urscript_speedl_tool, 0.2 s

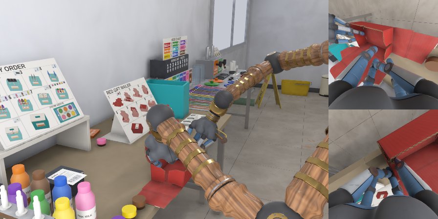R 117 579 1260, -49 87 -1, -87 -48 8, 0, tips 0 21 160, 32 5 190, -1 24 186, -32 4 190. L 13 492 1008, 8 77 63, 37 56 -74, 0, tips 0 -27 161, 32 -5 190, -1 -36 191, -32 -3 190. Base. Camera 1377, 0 29 96, 100 0 0

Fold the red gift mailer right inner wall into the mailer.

speedl(in_tool([0.000, 0.000, 0.000, 0.00, 0.00, 0.00]), a=5) # right
rq_move(255) # right
set_thumb([0.000, 0.000, 0.000]) # right
set_index([0.000, 0.000, 0.000]) # right
set_middle([0.000, 0.000, 0.000]) # right
set_ring([0.000, 0.000, 0.000]) # right
speedl(in_tool([0.047, -0.025, 0.035, -0.17, -0.16, -0.66]), a=5) # left
rq_move(255) # left
set_thumb([0.000, -0.006, -0.008]) # left
set_index([0.000, 0.000, 0.000]) # left
set_middle([0.000, 0.005, -0.003]) # left
set_ring([0.000, 0.000, 0.000]) # left
set_base([0.000, 0.000, 0.00])
